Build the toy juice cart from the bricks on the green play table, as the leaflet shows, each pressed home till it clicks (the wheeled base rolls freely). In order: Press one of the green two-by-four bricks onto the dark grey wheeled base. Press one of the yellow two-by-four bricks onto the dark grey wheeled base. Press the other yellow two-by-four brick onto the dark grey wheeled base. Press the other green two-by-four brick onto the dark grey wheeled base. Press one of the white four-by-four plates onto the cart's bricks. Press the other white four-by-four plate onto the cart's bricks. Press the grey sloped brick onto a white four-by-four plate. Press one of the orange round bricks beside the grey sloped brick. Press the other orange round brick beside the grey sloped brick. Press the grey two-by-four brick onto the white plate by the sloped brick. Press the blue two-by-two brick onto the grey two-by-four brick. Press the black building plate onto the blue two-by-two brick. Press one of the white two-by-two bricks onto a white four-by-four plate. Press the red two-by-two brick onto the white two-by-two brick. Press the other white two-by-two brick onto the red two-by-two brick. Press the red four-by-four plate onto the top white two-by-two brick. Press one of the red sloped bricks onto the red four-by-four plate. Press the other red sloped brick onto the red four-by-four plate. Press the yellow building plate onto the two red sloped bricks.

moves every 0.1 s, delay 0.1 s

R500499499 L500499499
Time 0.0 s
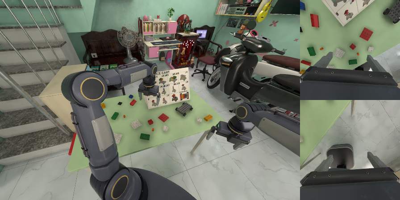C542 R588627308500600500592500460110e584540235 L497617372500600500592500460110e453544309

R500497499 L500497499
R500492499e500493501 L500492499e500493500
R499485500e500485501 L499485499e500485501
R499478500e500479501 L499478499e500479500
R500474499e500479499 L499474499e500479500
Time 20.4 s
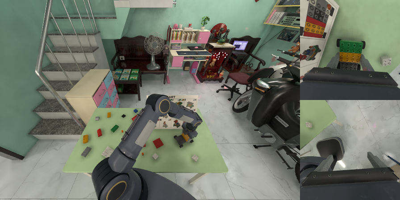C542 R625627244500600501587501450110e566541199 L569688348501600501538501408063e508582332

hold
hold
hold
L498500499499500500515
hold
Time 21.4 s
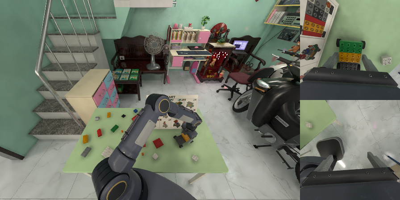C542 R625627243500600501587501450110e566541199 L568688347500600500538500408078e508582332

L498483500
L489472500
L474465499
L457464499
L446472500
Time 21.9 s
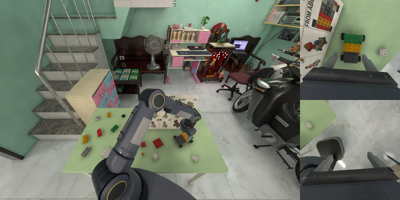C542 R625627243500600501587501450110e566541199 L559674347501600500538500408078e497570331

L439481500e451472499
L435487500
L434492499
L435495500
L434497500
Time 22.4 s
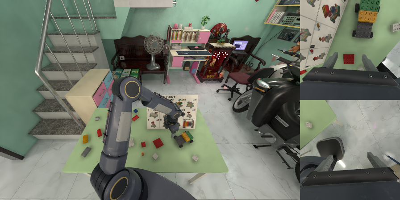C542 R625627243500600501587501450110e566541199 L523668347501600500538500408078e472557328

L435498500
L436499499
L435501499
L435502499
L437503500
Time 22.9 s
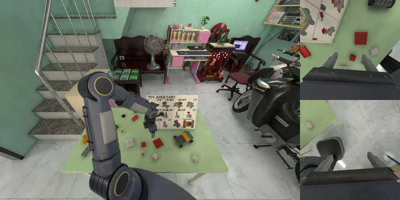C542 R625627244500600501587501450110e566541199 L490668347501600500538500408078e451550319

L436503500500499501500
L436504499
L435505499
L437506500500500500500
L436506500
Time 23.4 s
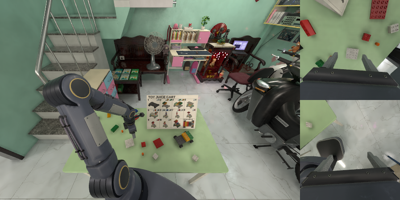C542 R625627244500600501587501450110e566541199 L457671347500600500539500408078e437548310

L436506500
L435507500
L435508500
L436508499
L438508499
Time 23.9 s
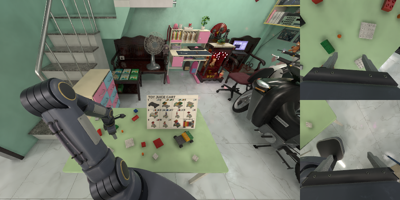C542 R625627244500600501587501450110e566541199 L427675347500600500539500408078e427550306

L437509500
L436510500
L436510500
L438510499
L438511500e471523500
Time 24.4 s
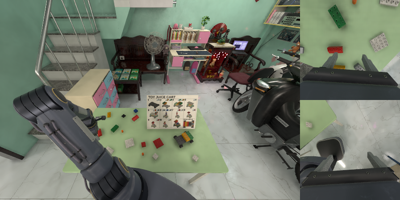C542 R625627244500600501587501450110e567541199 L395680347500600500539500408078e415558306

L437513500500499500500
L444513500
L459512499
L475508499
L489504500
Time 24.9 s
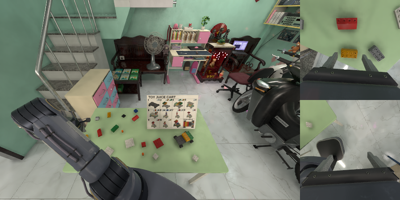C542 R625627244500600501587500450110e567541199 L369687347501600500540499408078e403570307

L498500500
hold
hold
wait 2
L502499499
hold
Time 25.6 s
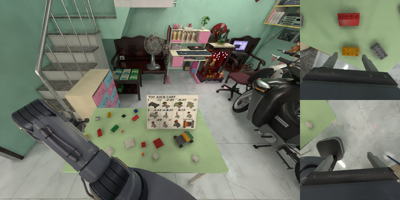C542 R625627244500600501587500450110e567541199 L369687347501600500540500408078e403570307

hold
hold
L501512499
L502523499
L502525499
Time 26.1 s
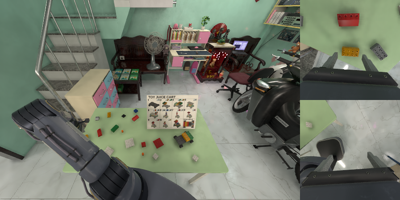C542 R625627244500600501587500450110e567541199 L370690347501600500540500408078e401573308

L501516500
L500507500
hold
hold
hold
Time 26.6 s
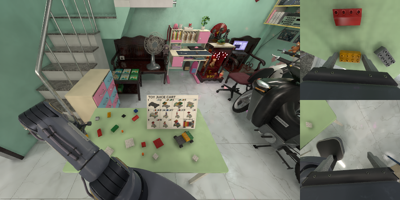C542 R625627244500600501587500450110e567541199 L370696347501600500540500408078e400576309

L501499500501500500474
hold
hold
L500499499
hold
hold
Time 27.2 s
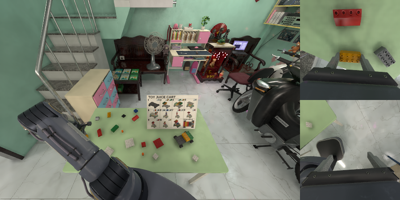C542 R625627244500600501587500450110e567541199 L370696347501600501540500408063e400576309

L502494499
L504484499
L516475500
L537473499
L554476499
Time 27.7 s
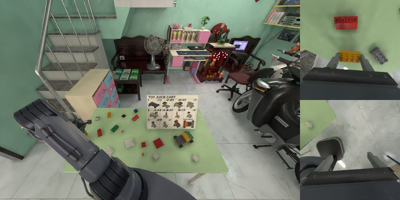C542 R625627244500600500587500450110e567541199 L377688347500600501540501408063e406567307

L562481498
L566485498499501500500
L565489498
L566491499
L567493498
